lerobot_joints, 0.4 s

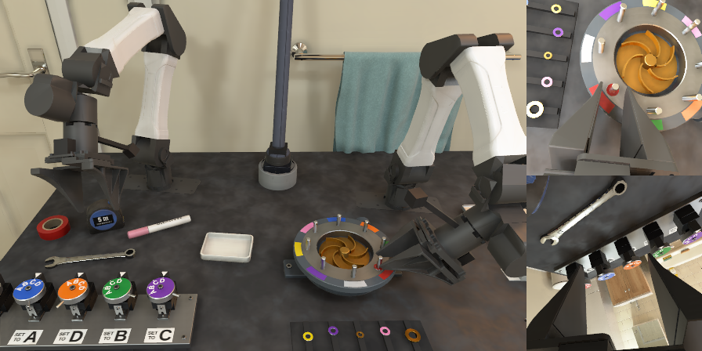R joints -12 -26 130 41 75 -1, 318 -311 118, 59 13 -80, 5 98 20, 75. L joints -14 11 121 56 47 78, 346 220 78, 6 -69 -72, -99 -10 1, 27. Camera 868 72 555, -84 -11 -53, -13 99 1
{"right_j1.pos": -11.8, "right_j2.pos": -26.0, "right_j3.pos": 130.2, "right_j4.pos": 41.4, "right_j5.pos": 75.4, "right_j6.pos": -0.7, "right_grip.pos": 100, "left_j1.pos": -14.2, "left_j2.pos": 11.0, "left_j3.pos": 121.4, "left_j4.pos": 56.2, "left_j5.pos": 46.7, "left_j6.pos": 78.3, "left_grip.pos": 36}

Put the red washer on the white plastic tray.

{"right_j1.pos": -11.8, "right_j2.pos": -26.0, "right_j3.pos": 130.2, "right_j4.pos": 41.4, "right_j5.pos": 75.4, "right_j6.pos": -0.7, "right_grip.pos": 100, "left_j1.pos": -13.7, "left_j2.pos": 11.4, "left_j3.pos": 122.3, "left_j4.pos": 54.7, "left_j5.pos": 46.7, "left_j6.pos": 78.9, "left_grip.pos": 36}
